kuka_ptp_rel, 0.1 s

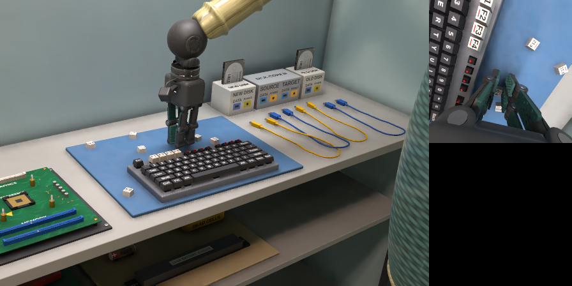R joints 115 17 49 100 -67 -56 -18, 729 8 38, 0 0 -100, 100 -9 0, 15. Torso joints 584. Base. Camera -138 889 616, 59 -68 -43, -73 -68 8

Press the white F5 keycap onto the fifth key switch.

PTP_REL {A1 1.46, A2 -0.51, A3 -0.83, A4 0.48, A5 1.59, A6 0.52, A7 8.40}
GRIP(8.1)
SET_torso({t1 -0.9})
